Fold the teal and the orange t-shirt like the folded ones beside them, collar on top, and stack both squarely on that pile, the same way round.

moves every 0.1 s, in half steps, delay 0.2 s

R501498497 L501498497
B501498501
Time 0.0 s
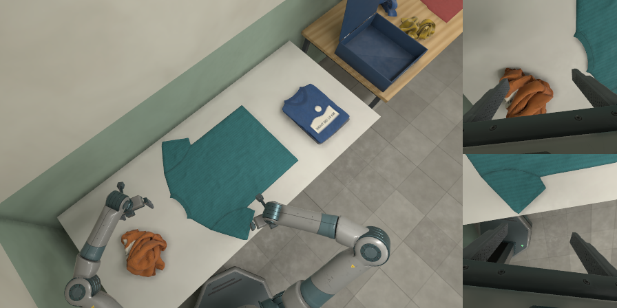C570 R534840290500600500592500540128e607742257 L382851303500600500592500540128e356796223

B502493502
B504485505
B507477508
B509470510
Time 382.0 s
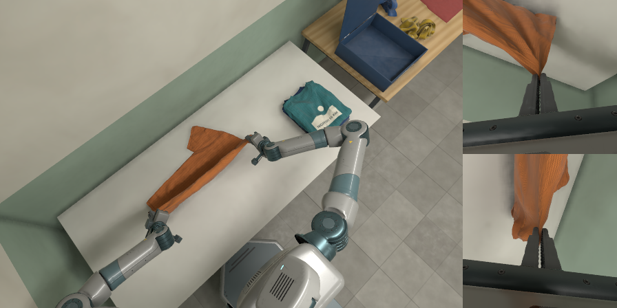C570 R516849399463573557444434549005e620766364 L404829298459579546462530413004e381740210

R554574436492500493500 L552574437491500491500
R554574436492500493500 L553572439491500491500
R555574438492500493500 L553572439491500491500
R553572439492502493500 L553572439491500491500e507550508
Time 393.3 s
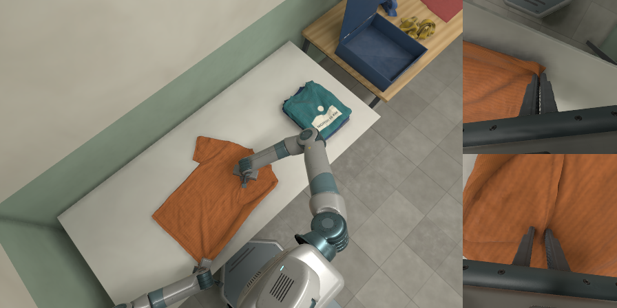C570 R513905357500600500404500528022e581787366 L454896242484597518468512406004e395799196

R511500494
R511502494500500500494
R513502495500500500494
R511502496
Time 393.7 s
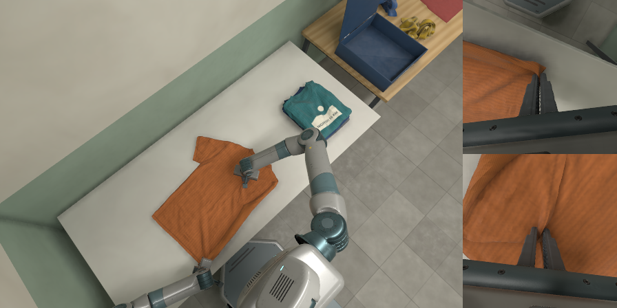C570 R514905357500600500404500528012e582787366 L454896242484597518468512406004e395799196

hold
R507500496
R505502497500500500490
hold
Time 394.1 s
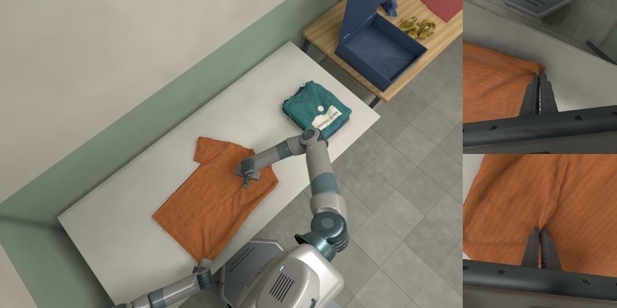C570 R516905357500600500404500528006e584787366 L454896242484597518468512406004e395799196

hold
R500492500
R496484500
R489474504
R484466504
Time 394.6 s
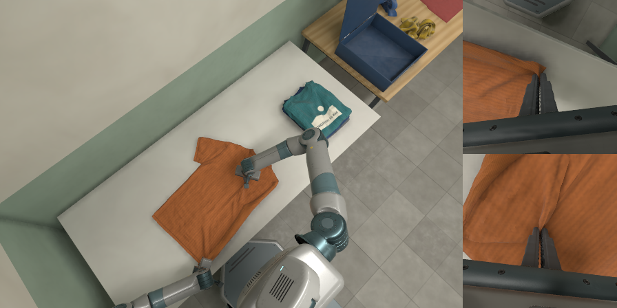C570 R516905356500600500404500528005e584787366 L454896242484597518468512406004e395799196

R484464504
R485468502
R489478501
hold
